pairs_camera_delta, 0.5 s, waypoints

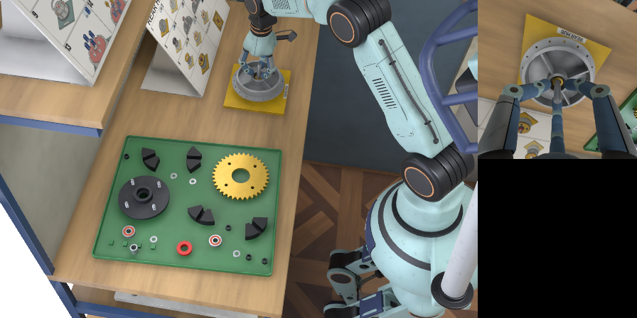R 58 -259 1642, -1 59 81, -35 75 -56, 26, tips 0 -21 146, 18 11 146, -19 11 147. Base. Camera 1255, 1 -59 -81

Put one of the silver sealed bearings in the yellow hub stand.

position x=-9 y=+3 z=-64 rotation rx=-0.3 ry=+0.0 rz=-0.6 grip=+16 thumb thumb_x=+0 thumb_y=-9 thumb_z=+1 index index_x=+6 index_y=+3 index_z=+1 middle middle_x=-7 middle_y=+4 middle_z=+0 | base forward=+0 left=+0 turn_left=+0.0
